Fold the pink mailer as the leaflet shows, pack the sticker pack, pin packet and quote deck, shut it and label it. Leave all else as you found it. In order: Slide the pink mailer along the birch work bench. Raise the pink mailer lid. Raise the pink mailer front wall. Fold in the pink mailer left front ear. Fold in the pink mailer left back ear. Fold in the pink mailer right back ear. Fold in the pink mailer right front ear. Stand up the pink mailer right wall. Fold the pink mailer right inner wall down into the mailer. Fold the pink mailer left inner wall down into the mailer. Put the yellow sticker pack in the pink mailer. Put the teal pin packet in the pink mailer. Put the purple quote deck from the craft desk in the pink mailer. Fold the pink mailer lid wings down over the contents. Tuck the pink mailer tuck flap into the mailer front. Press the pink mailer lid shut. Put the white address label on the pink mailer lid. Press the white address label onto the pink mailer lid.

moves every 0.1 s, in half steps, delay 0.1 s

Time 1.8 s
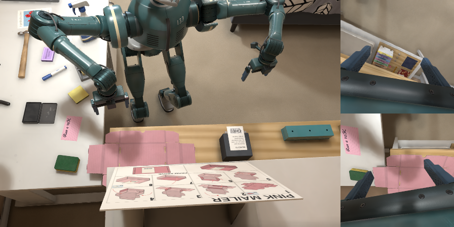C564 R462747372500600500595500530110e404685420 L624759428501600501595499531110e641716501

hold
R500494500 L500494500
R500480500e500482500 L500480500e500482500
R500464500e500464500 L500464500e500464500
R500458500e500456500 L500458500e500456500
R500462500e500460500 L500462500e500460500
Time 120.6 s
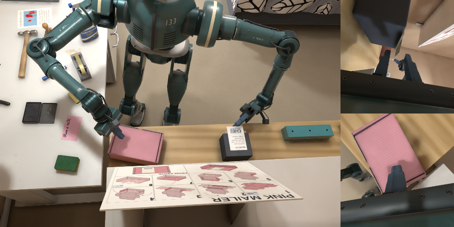C564 R471762346543587477459496409000e394715414 L598774369426500432500400500029e637704433

R464490477511460518500
R478494488506476511500 L500500500
hold
hold
hold
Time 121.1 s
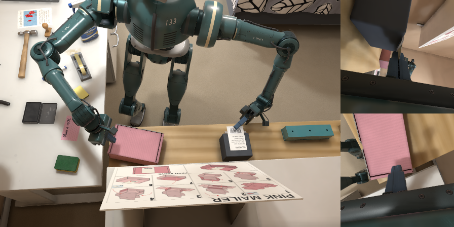C564 R465760343537593494483500402000e401711407 L598774367426500432500400500000e637705434

hold
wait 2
L500500503
hold
hold
L500490503
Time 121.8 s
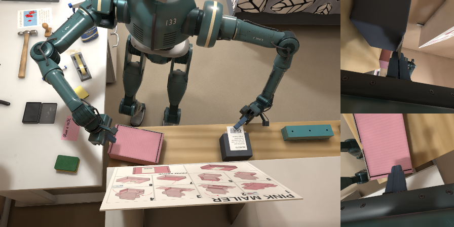C564 R465760343537593493482500402000e401711408 L598774367426500432500400500000e637704433

L500476503
L500464503
L501454501
L502448507501500501500
L499446516504500501500
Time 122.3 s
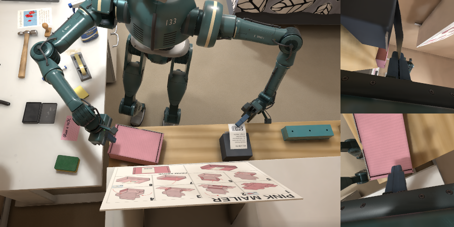C564 R465760343537593493482500402000e401711408 L598767367426500432500400500000e637696431

L488446525508500500500
L471448525511500500500
L438466497507504501500
L404488463501508501500e500502494
L386498444500508500500
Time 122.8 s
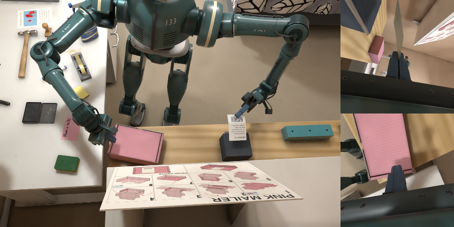C564 R465760343537593493482500402000e401711408 L591754371426505433500400493000e632678428

L379500440500508500500
L375500444500510500500
L373502451500510500500
L374500460500508500500
L375500467499506499500
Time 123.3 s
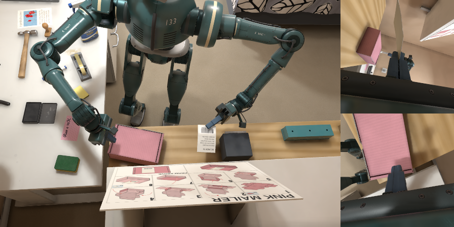C564 R465760343537593493482500402000e401711408 L557753356421504439500400493000e637700431

L374500477499506499500
R500502500 L373500487500508500500
L373502500500508500500
L373504511500508497500
L373504517500508497500
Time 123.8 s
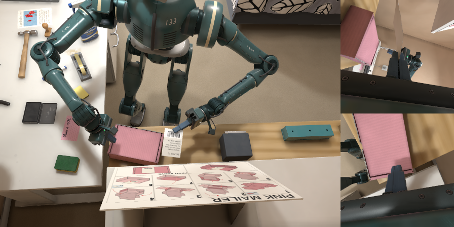C564 R465760343537593493482500402000e401711408 L523754351417504445500400493000e626738428

L375504518500506500500
L380506518500506500500e403582479
L393510519500506500500e409566484
L427524514500504500500e436544493
L462536509500502500500e466524504
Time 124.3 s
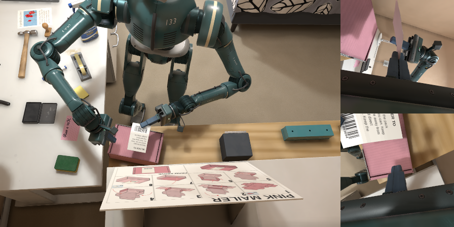C564 R465760343537593493482500402000e401711408 L490755356414504450499400493000e602760420

L485526505e486510506
L496510502e497502503
L500502500
hold
hold
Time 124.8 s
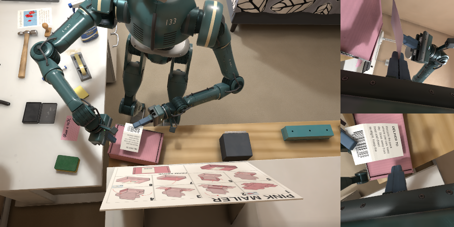C564 R465760343537593493482500402000e401711408 L485761357413504450499400493000e598763421

hold
R531508490 L501520499500498500500
R563516482500498500500 L503538497500496500500
R578524480 L501540499
R574528481500498500500 L501534501503498500500
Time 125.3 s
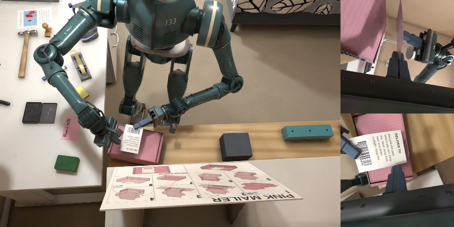C564 R472762341537593494483500401000e406712404 L485765357414505449499400493000e597765423

R550534487 L500530503506500500500
R527540492 L500528503506500500500
R508540497 L500516500
R503532500 L500506500
R497528500 L500500500
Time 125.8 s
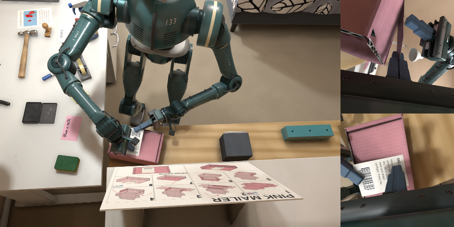C564 R484772337537593494484500401000e416716399 L485773358414506449499401490000e596766425

R497524500
R499514499
hold
hold
R499512499 L500494503500500500512
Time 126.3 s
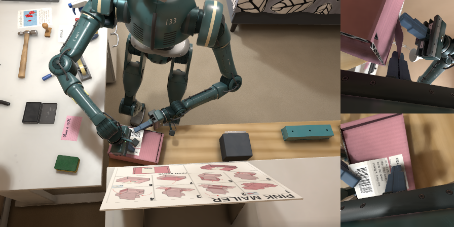C564 R483775338538592494484500401000e416718399 L485773358414507449499401490000e596766424

L502490504
L513492515
L525498523
L531500526
L535498521
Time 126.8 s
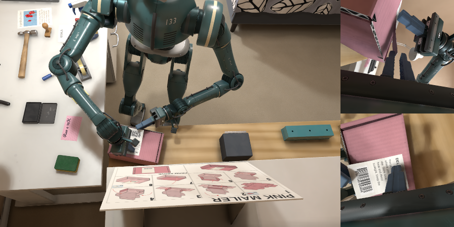C564 R483775337538592494484500401000e416718399 L488771361414507449498401490012e599765427

L547490508494492500500
R500508500 L563480490487482502538
R499494501 L575470471486476503500
R500480508 L585462455487470502500
R507480534 L584456444492468500500
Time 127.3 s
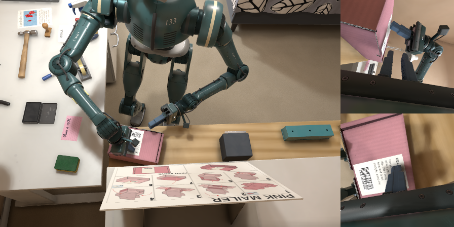C564 R483775338537593494484500401000e416718399 L504767361421502439500400497023e606764440

R511492556 L580456437497468500500
R506514544 L567462442500472500500e477516519
R502528518 L552472455501478501500
R500524506 L527486476
L510496493499496501500
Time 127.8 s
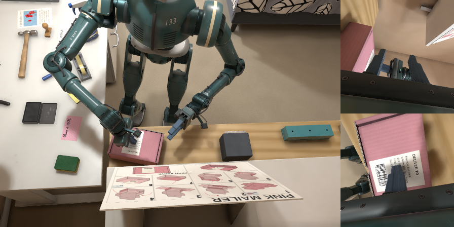C564 R485775347537593494484500401000e411718402 L524757346440500420500400500050e603766448

R502494507
R503480514 L499502499
R507480537
R509494555
R507514542
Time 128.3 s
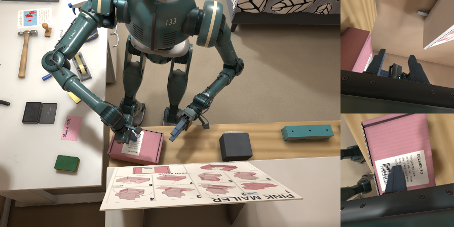C564 R486773351537593494484500401000e409717403 L525757345441500419500400500050e602767448

R504528520
R500524506
R500510500
R500510500
hold
